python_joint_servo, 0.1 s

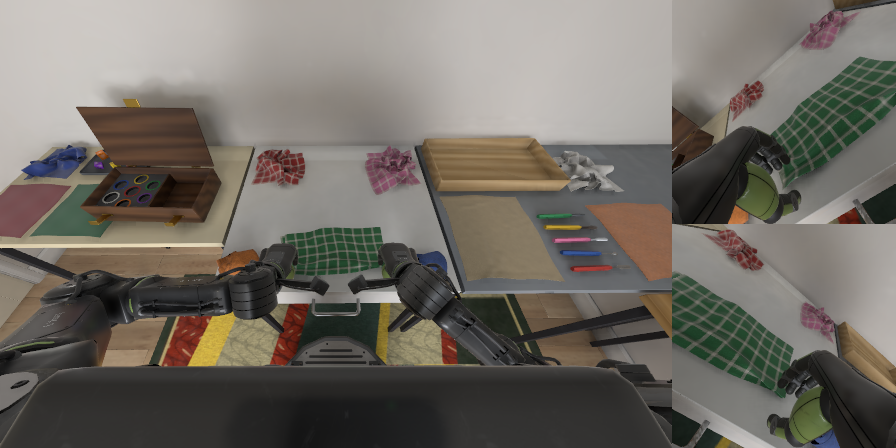R joints 4 29 -43 142 -8 -98 49, 321 -124 827, 5 0 -100, 100 -1 5, 35, tips 15 22 124, 21 72 126, 4 72 126, -12 72 122, -27 74 109. L joints 39 42 -81 141 5 -99 83, 321 113 825, 6 0 -100, -100 1 -6, 35, tips 15 -22 124, 21 -72 125, 4 -72 126, -13 -72 122, -28 -74 109. Torso joints 401. Base. Head 0 55. Camera 93 0 1363, 57 0 -82, 0 -100 0
right.servo_j([0.062, 0.503, -0.755, 2.485, -0.133, -1.707, 0.859])
right.gripper.move(0.035)
right.move_thumb(0.015, 0.022, 0.124)
right.move_index(0.021, 0.072, 0.126)
right.move_middle(0.004, 0.072, 0.126)
right.move_ring(-0.012, 0.072, 0.122)
right.move_little(-0.027, 0.074, 0.109)
left.servo_j([0.680, 0.739, -1.408, 2.468, 0.088, -1.730, 1.456])
left.gripper.move(0.035)
left.move_thumb(0.015, -0.022, 0.124)
left.move_index(0.021, -0.072, 0.125)
left.move_middle(0.004, -0.072, 0.126)
left.move_ring(-0.013, -0.072, 0.122)
left.move_little(-0.028, -0.074, 0.109)
torso.move(0.401)
base.move(0.000, 0.000, 0.000)
head.move(-0.002, 0.961)

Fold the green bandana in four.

right.servo_j([0.062, 0.502, -0.757, 2.485, -0.134, -1.708, 0.858])
right.move_middle(0.004, 0.071, 0.126)
right.move_ring(-0.012, 0.073, 0.122)
right.move_little(-0.028, 0.075, 0.109)
left.servo_j([0.681, 0.737, -1.406, 2.467, 0.093, -1.732, 1.455])
left.gripper.move(0.036)
left.move_little(-0.027, -0.074, 0.109)
head.move(-0.004, 0.961)
